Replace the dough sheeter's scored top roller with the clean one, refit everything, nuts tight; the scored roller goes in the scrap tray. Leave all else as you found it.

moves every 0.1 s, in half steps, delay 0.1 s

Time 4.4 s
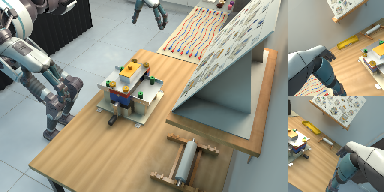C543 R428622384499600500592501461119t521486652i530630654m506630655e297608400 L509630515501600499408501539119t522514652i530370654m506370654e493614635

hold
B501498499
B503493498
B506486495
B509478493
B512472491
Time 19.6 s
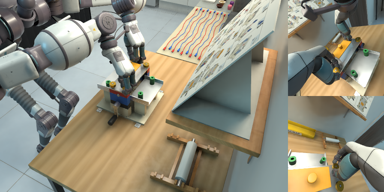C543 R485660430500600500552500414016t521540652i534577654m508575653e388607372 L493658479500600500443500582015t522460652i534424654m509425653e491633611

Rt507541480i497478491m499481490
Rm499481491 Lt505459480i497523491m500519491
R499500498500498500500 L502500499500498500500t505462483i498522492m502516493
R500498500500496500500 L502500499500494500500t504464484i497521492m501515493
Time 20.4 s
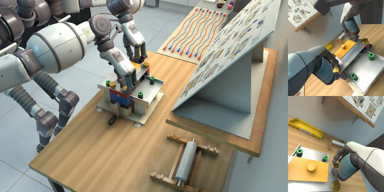C543 R484660430499600499575500434013t526542651i534577654m507573653e382609369 L492658478500600499424500565014t518459652i535425654m508425654e492632608

R501498497502402499500t498534484i496478491m501486493 L502500499502420499500t508477492i497511496
R501498502502418499500t493532486i497478491m501491495e437512474 L503500501502428499500t511479493i497508497m500512495
R502498503502432499500t490529488i497478492m500493497 L501500502502434499500t512479493
R500496504502440499500t490528488i497479492 L501498502502436499500t511477493i497509497m500512495e513476430
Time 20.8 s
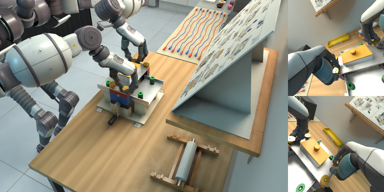C543 R484660429500600499600500490012t532542651i534579654m508570652e367613362 L492658478500600499402500518014t517460652i535426654m508424654e496628594

R500498504502442499500t489528488m501493496 L502500499503438501500t507472490i496514495m500512495e506432434
R500498504503442501500i499479493e491514496 L501500497504436500500t505466486i496518493m500514494e498380445
R500498507503442501500t490530487i500476491e499508498 L502498499503434498500e489364446
R499498510503440501500t491532486i500473490m499490495 L503498501502434499500e481372444
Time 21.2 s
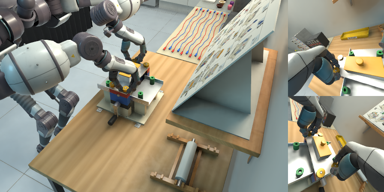C543 R485660428501600499596499528015t526541652i530583655m509571652e362616360 L492658478500600499404500473014t522460652i534424654m508426654e497616582

R496498514502454503500t505532486i500475492m499490495 L503498501500450500500e484414456
R492498518502474503500t511523490m499495497e510514501 L503498501500474500500
Rt511519492i500478492 Lt507468487i497515494m499513494
Rt510517493i500480493m499495498 Lt507470489i497514495m499512495
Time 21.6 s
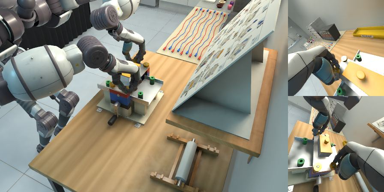C543 R486660427503600499587498550001t514552648i531581655m508567650e363617360 L492658478500600500415500447014t520461652i534426654m509426654e495599574

Rt510514494i500481493m500496498 Lt507471489i497513495m500511495
Rt509512496i499482494m500497499 Lt504480494i498509497m500507497
Rt509505499i500487496m500502501 L502498503500502500500t501494498i500503499m500502499e497486502
R486498520503498505500t508491503i501495498m501510503 L502498503500504500500t499500500i501500500m500499500e493474504
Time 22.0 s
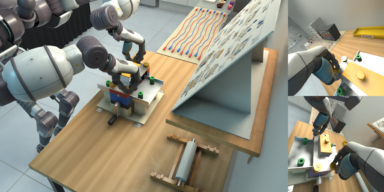C543 R486660427503600499587498550002t514552648i531581655m508567650e363618360 L492658478500600500415500447015t521461653i533425654m508426654e495599574

R486500520503500505500t508483505i502501499m501514504 L501498502500506500500t500500499i500499500e492472507
R486500520502502503500t508482505m501512503 L499500503500506500500t501499500i500498500m500499500e492474507
R491500512499502503500t507487503i502501500 L499500503498508501500t501499500m500499500e492476509
R498498501501512502500t503494501i502501500 L499500503498516501500t500501500i500496500m500496500e487468514
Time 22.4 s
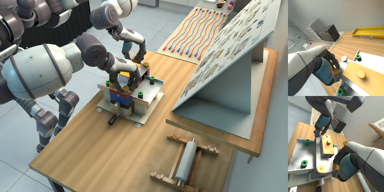C543 R484660429501600500587499549025t520536653i532582654m509580654e363618360 L493658478501600500414501449019t520464653i534424654m508425654e493594574

R500502500501538502500t500499500i501500500 L500500500499546503500t500502499i500494500m501494500e488474546
R500498500501564502500t499502499e499482503 L498500501501578502500t500502500
R499498505500580500500e516510504 L499498505498594501500i500498500m501497500e496532604
R501498506500586500500t499502500e539546507 L499500505498598501500m501498501
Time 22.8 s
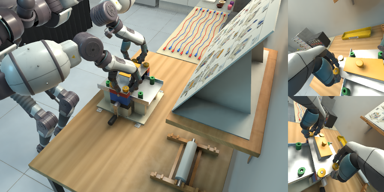C543 R484660429500600500598500520030t522532653i534582654m509582654e363615360 L492658478500600501401500484028t521467653i534418654m508419654e491589582

R504502502500592500500e562562515 L501502502497596502500i500500501
R503502498500600500500 L502502499497592502500t501499500
R500504500498608501500t500502500i500498500m500498500 L501502502498590504500t501497500i500501500m500503500e483548598
R502500503498610501500t500505500i500496500m500496500 L499500503497590502500t500495500i500504500m500506500
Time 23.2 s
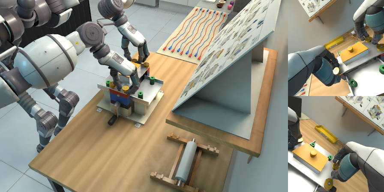C543 R484660429500600502590501456029t521533653i534582654m509583654e373624363 L493658478500600501412500547028t521467653i534418655m509418655e490598603

R503500505496600500500i500496500m500496500 L502502503497582502500i500505500e484538567
R502502503496560500500t500505500i500495500m500496500e560482532 L503502501497550502500t500496500i500505500m500505500
R500502500497510502500t500504500i500501500m500501500 L500502500498508501500t500496500i499500499m500500499
R496500498498454501500t501510497i499496499m500495498e457492478 L495502499500462500500t501500500i499502499m500501499
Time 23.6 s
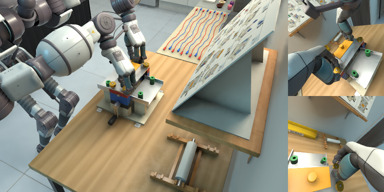C543 R485660430501600501554500416021t521538653i534578655m509580655e389620371 L493658479500600500440500580020t521463653i535421655m509424655e487604615

R496502498498414501500t503526491i498488496m499487495 L495502499500430500500t502482494i498511497m499509496
R497500495498394501500t504539482i497479492m498479490e404516454 L499500498500416500500t504466486i497521494m498519492e515462431
R499500494500394500500t504543479i497477491m498477489 L499500498502414499500t506456478i496526490m498524488
R500500496502400499500t504543479i496476491m499476489e422522469 L499500498503412498500m499522489e516456400
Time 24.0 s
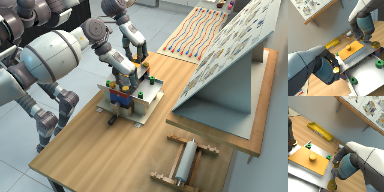C543 R484660430499600499591501459015t523542652i534577654m508578654e377621365 L493658479499600499411500545015t521460652i534422654m508426654e489600608

R500498496502406499500i496477491m500477490 L501500497503408498500t506457479i496524491
R502498496502410499500t504541479m500480491 L502500496503404498500t506459481i496523491m499520490e512464385
R502500496502412499500t504539481i496479491m500481491 L502500496503400498500t505462483i495520492m497518491e504458384
R502500499503418498500t503535484i496482493m500483492 L502498496503404498500t505467487i495516495m497515494e493446393
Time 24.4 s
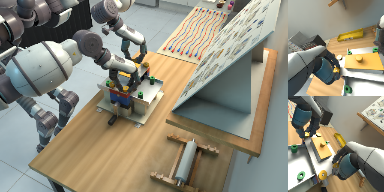C543 R484660429499600499597501523014t522542652i535576654m507577654e366625360 L492658478500600498402499482015t521460653i536424654m511426654e492593588

R503498498503448498500t503531487i496483494m501485493 L503498498503436498500t504474490i496513496m498512495
R503498501502478499500t502529488i496485494m501486494 Lt503478492i498512496m500509496
Rt502527489m500487494 Lt503481494i499511497m500508496
Rt502526490i497486495m500487495 Li499510497
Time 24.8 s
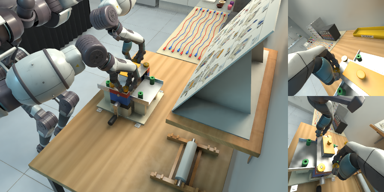C543 R484660429501600500586499552014t521542652i534576654m508577654e366629360 L492658478501600499415500447016t521461653i534423655m508426654e491587574

Lt503475492i498512496m500510496
R502500499501502502500t501514496i499493498m500493498 Lt502487497i499506498m500505498
Rt501500500i499500500m500499500 L503498501501502502500t500499500i499500500m499500500
R500500500500504500500t500499500i499501500m500501500 L502500499501504502500t500501500i500499500m500499500
R498500501500504500500 L500500500500506500500i500499500
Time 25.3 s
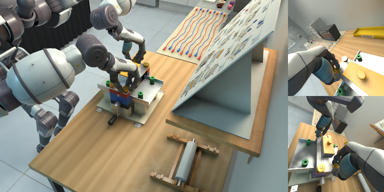C543 R484660429500600500586500551016t521540653i535576654m508578654e366629360 L492658478501600500415500447018t521463653i534423655m508427654e491587574

R498500501500506500500i500501500m500501500 L498500501500506500500t500500499i500499500m500499500
R498500501500508500500t500500499m500501500 L498500501500508500500i500498500m500498500
R498500501500524500500t500496499i500504499m500505499 L500500500500528500500t500504500i500495500m500494500e497496527
R498500501500550500500i500504499 L500500500499562503500m500493500
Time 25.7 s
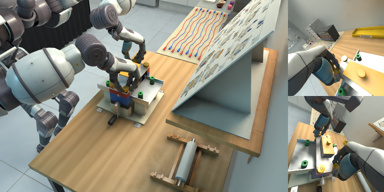C543 R484660429500600500588499548020t521539653i534579654m508579654e365628360 L492658478500600500413500451021t521465653i534421655m508425654e491587575

R499498503500574500500t500497500i500504499 L499498503499590503500t501502500i499497500e494512596
R500498504500586500500i500502500m500499500e520486507 L499500505498600501500t501500500i499500500
R500498504500592500500 L500500504498600501500
R501500502500598500500t501498501i500499501m501498501 L501502502497594502500e486544608
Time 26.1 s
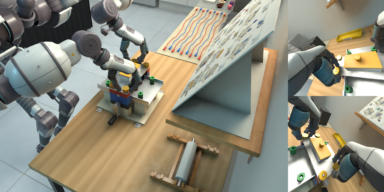C543 R484659429500600501600500504028t521535652i534583653m508584653e366625360 L492657478500600501400500502029t521467653i534417655m508418654e490588590

R503500501498602501500i499502501m501502501 L503500501497588502500i500502500m501500500
R502502503498604501500t501502501i499499501e597476543 L499500503497586502500t500496500i500505500m501504500
R502502503497606502500i500496500 L501502502497588502500i500506500
R501500502497580502500t500504500e581476543 L503502501497566502500t500496500i500501499m500505500e487530554
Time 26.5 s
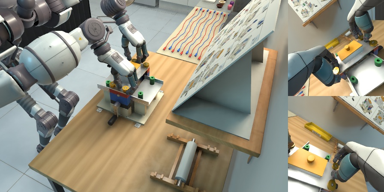C543 R484660430500600502585500447030t521533653i534584654m509583654e379622366 L492657478501600501416500555028t521467653i533419655m509418654e487597609

R501502502t500504500i500495500e538476522 Lt500497500i500500499m500499500
R497500499497480502500t500501500i500498500e482480492 L497502499499484503500t500497500e506516494
R496500498498428501500t501511497i499495499m500493498 L495500499500442500500t501490498i499508499m499505498
R495500496498400501500t503527490i498487496m499485495e406516453 L496502498500418500500t503473490i498517495m499515494
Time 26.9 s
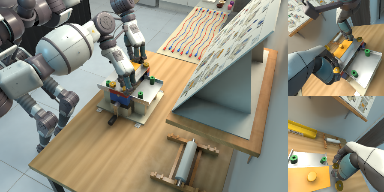C543 R485660430500600500558500419023t522538653i534579655m509585655e388618370 L493658479500600500437500578022t521462653i534419654m509420654e486601615

R497500495500394500500t505541481i497478492m499479491 L498500497501414497500t506459480i496525491m498523489
R497500495502396499500t505542479i497477491m499480491e413522465 L499500498502414499500t506461481m499520491
R500500496502402499500t505542479i496476490m499479491 L501500497502410499500t507464484i496523492m499517493
R500498496502408499500t504536484i496480493m499482493 L500500496503406498500t507471488i497519494m500509496e514458388
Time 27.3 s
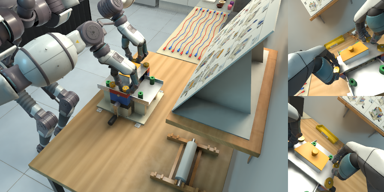C543 R484660430499600499594500467016t522543652i534578654m509580653e371621362 L492658479500600499408500538013t519458652i534421654m508427652e490597602

R501500497502410499500t502515495i498492498m500492498 L501500495503402498500t503487496i499508498m500503498e506454379
R501500497502412499500t501500500i501500500m501500500 L502500496504398500500t500499500i499500500m500499500e497448379
R501500497502432499500t501499500i500501500 L502498496504418500500t501500500i499499500m500499500e490446407
R502500499503468501500m500500499 L503498498i499498500m500499500
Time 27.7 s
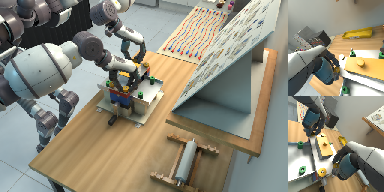C543 R484660429500600499593500537018t522542652i534579655m509581654e365626360 L492658478500600498406499465014t517460652i535422655m508428652e491589580

R501500502503512501500t500500499i500500499m500500499 L503498501502512499500t502499500
R499500503501552502500t499499499i500501499m500501499 L503500501500562500500t503500499i500497499m500498499
R499498503500578500500m500501500e500490500 L503500501500592500500t503501499m500497499
R499498503499588498500i500501500 L501500502500600500500i500499500m500497500
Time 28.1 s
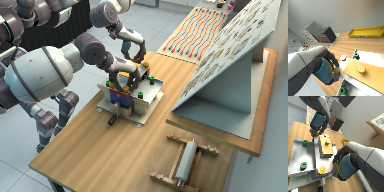C543 R484660429500600500591500542021t523540652i535580654m509582653e365626360 L492658478500600500409500458018t517462652i534420655m508426652e490585579

R501498502499590498500m499500500 L501500502498598501500m500498500
R501498502500594500500 L500500500497592502500m500500501
R504500502500600500500t499496502i499501501m500502501e572472528 L501500502497588502500t501503501i500499500m501497502e484542600
R504500502498604501500t499498502m501498501 L501502502497586502500t502504502i500503500m501495502
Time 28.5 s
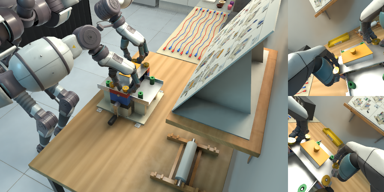C543 R484659430500600501597500475023t522539651i535582654m508583653e370624362 L492658478500600501405500531021t519463651i534418654m508423652e489593600

R501500502497608499500t499501501i499501500m501497501 L501502502497590502500i500504500
R501500502497588499500t500503500m500496500e586478545 L501502502497574502500t501502501i500504500e487536556
R503502501497546502500m500495500e545474525 Lt502485496i499506498m500506498
R500500500497492502500t501506499i500496500m500497499 L499502498498492501500t504467489i497515495m500515495e504514495
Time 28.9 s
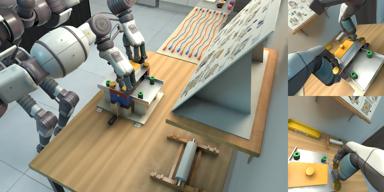C543 R484660430501600501558500418023t521538653i534583654m509581654e387620369 L492658479501600500438500578027t521467653i534420655m509418654e486601615

R496500498498438501500t503524492i498487497m499489495e444498472 L496502498501448502500t506455479i496523491m499521490e517510469
R498500497498404501500t505540482i497479493m499481491 L498500497500422500500t505462483i497522492m499516493
R498500497500394500500t505543479i497478492m499479490e406520458 L500500496502414499500t505462483i497523492m499517493
R500498496502396499500i497477492 L501500497502414499500t506460481i496523491m499518492
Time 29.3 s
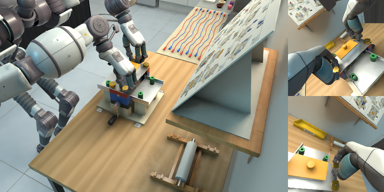C543 R484660430499600500580500440017t522542652i533580654m509578654e380618366 L492658479499600499420500560014t521458651i534421654m508424652e488602610

R499498498502402499500t504540481 L502500499502410499500t506461481i496522492e516460400
R500498500502406499500t503535484i497479493m499483492 L502500499503406498500t506467486i496518494m500514494e512452389
R501500502502410499500t501518494i499490497m499492497 L503498501503404498500t502483494i498509497m501507497e504448384
R501500502502414499500t501500500i501500500m500499500 L504498500503402498500t499500500i499500500m500499500e500454389
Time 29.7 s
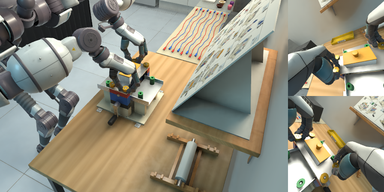C543 R484660429499600499600501496016t522543652i533581655m509577653e366623361 L492658478499600498401499511013t521458652i535423654m507425652e491594592

R501500502502426499500t500499500m501500500 L504500500503412498500t499500500e489444402
Ri500501500m501500500 L503500501503448498500t500499500i500499500m500499500
R499500503503498501500t500500499m500501500 L502498503504496500500t501499499m500499500
R499498505501540502500t500500499i499502500 L500500504503548501500t502499499i500498500m500498500e497500543
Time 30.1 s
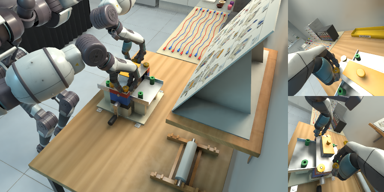C543 R484660429501600500587500550020t522540653i534582655m509579654e365627360 L492658478500600499414500449019t519462652i534421654m508423653e490585575

R499498505500568500500t500499500i499503500m500502499 L500498504501582502500t501500499i500497500m500496500e500520583
R499498505500584500500t501499500m500502499e509484504 L500498504498596501500m500498500
R501498502500588500500i500501500 L500500504498598501500i500499500m500501500
R503500501500594500500i500499500 L501502502498594501500i500501500
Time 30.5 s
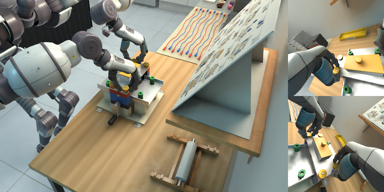C543 R484660430500600500599500514025t522539652i533585655m509583654e365624360 L492658478500600501400500493023t521463652i534418654m508420653e490588587

R503500501499600498500i500498500m500499499 L501502502497590502500m500501500e484542604
R501498502497604499500t499498501i501498500m500500501e582468533 L501500502497586502500t501502502i499502500m501498502
R502498503497608499500t499500501i501495500m500497501 L499500503497588502500t501500502i499504500m501501502
R502500503498602501500t499501501i500495500 L501500502497584502500t501498501m501497501
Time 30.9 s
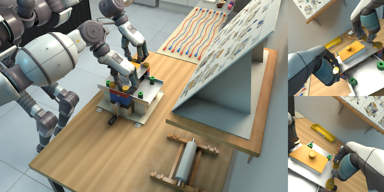C543 R484660430500600501586501449025t522538652i533583655m509583653e376621364 L492658478500600501415500553022t521463652i534419654m508421653e488596607

R503500501496568500500t499502500i500499500m500495500e570486538 L503502501497556502500t501500500i499500500m501500500
R502500499496530500500t500503499i499497499m500498499 L500502500497524502500t502484495i499509497m500508497
R498500497t502516495i499490497m500492497 Lt503467487i498517494m499517493
Rt504531488i498483494m499486493 Lt505457479i497524491m498521490
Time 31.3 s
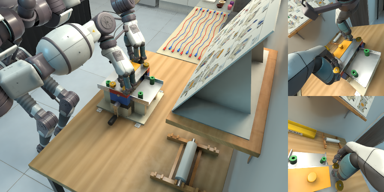C543 R484660430501600500552500415021t521539653i534581655m509579655e389618371 L493658479501600500443500582019t522461653i533420654m509422654e486602616

Rt506542480i497477491m499481491
R499498498500476500500i496478492 L497500499501480502500t507459480i496524491m499519491e506502487
R499498498500434500500t505540481i496478492m499482492 L499500498503446501500t507462483i496523492m500517492e516500460
R500498496500402500500t505537483i496480493 L498500497503420501500t506469487i496519494m501513494
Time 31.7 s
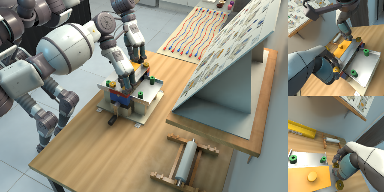C543 R484660430500600500556500417014t522543652i535578654m509577653e388618370 L493658479500600499439501579014t521458651i535421654m507425653e486603616

R498498497500392500500t504534485i496482494m499484493e402518455 L497500495502412499500t506475490i497516495m501506497
R500498496502396499500t503528489i496484495m499487495e410508464 L499500494503414498500t505477492i497515496m501505498
R501498497502402499500t502524491i496486496m500490496 L500500496503410498500t505481494i497513496m500503499
R501498497503408498500t502520493i497488497m500491497e448518482 L501500495503406498500t505485495i497510497m500502499e514454385
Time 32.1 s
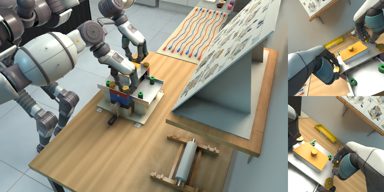C543 R484660430499600499596501472014t522543652i535578654m508577653e371620362 L492658479499600499406500534013t520458652i535421654m508427652e490599603

R502500499503412498500t501510497i499494498m500496498 L501500495503402498500t502492498i499505499m500501500e506446383
R500500500502414499500t500501500i501500500m500499500 L502498496503402498500t500499500i501500500m501500500e500450384
R500500500502426499500t500500499m500500499 L502498496503412498500t500499500i501499500m500499500e491446401
R501500502t500500499i500500499 L503498498504450500500t501499500i500498500
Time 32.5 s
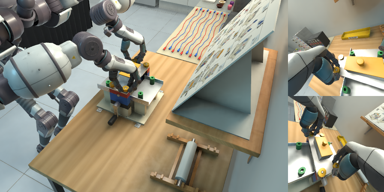C543 R484660429500600499594500534017t521542652i535579655m508578654e364624360 L492658478500600498405499469016t519460652i535421655m508426653e492590582

R499500503503500501500t500500499i499501499m500501499 L503498498503496501500t502499499m500499500e492478486
R500498504501540502500t500499500i500502500 L504500502502548499500t503499499i500498500m500499500e495494542
R500496504500568500500t500497500i500504500m500504500e500494500 L502498503500582500500t503502499i500496500m500496500e500520583
R499498503500586500500t501497500e516516504 L501498502498600501500t503501499i500497500m500496499
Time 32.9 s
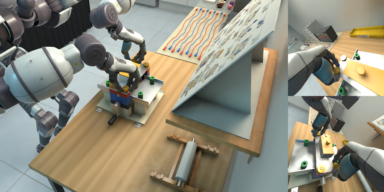C543 R484660429500600501591500540020t521540652i535581654m508580653e364625360 L492658478500600500408500461020t518463652i535419655m508425653e490585578

R501500502500594500500i500501500 L501500502498604501500i500499500m500496499
R503502501500600500500t501500500i500499500 L501502502498600501500t500502501i500501500m500498501
R502496503497604499500t500501500i500498500 L501500502498592501500t500502501i499501500m501498502e486544603
R502498503497606499500t499499501i498499500m501500501 L501500502497586502500t501501502i499503500m501499502
